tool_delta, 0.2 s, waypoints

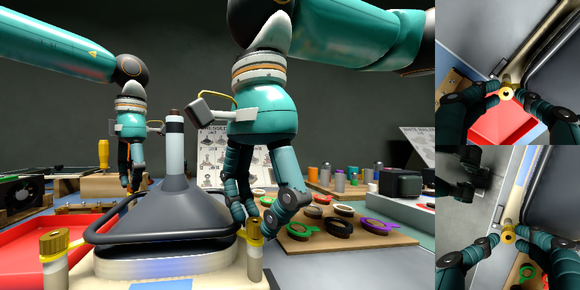R 47 91 171, 0 100 0, -46 0 89, 20, tips 0 -19 145, 12 18 146, -12 18 146. L -187 92 320, 0 100 0, 68 1 -74, 19, tips 0 19 145, 12 -18 146, -12 -18 146. Base. Head -7 2. Camera 196, 0 4 100, 100 0 0

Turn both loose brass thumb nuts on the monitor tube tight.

R500500500500500441501t500500500i500500500m500500500 L501499499500500442501t500501500i500500500 B500500500 E500500
